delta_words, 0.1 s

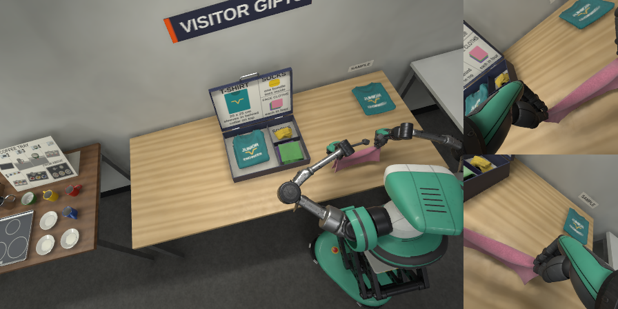R 564 1317 691, -4 97 -24, -19 23 95, 0, tips 17 38 125, 22 51 126, 3 48 125, -12 47 122, -28 49 110. L 360 1317 643, 13 97 -20, 20 -22 -95, 0, tips 16 -36 125, 21 -49 125, 4 -48 124, -13 -46 121, -28 -49 109. Base. Camera 2270, -14 87 47, 99 16 0

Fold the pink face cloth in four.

R down 4 away 1 tipnear 2 tipright 1t502532485i496481491m502493496r500500500l500501500 L down 4 away 1 tipnear 3t503465483i498518492m501507496r500500500l500500500 B500500500
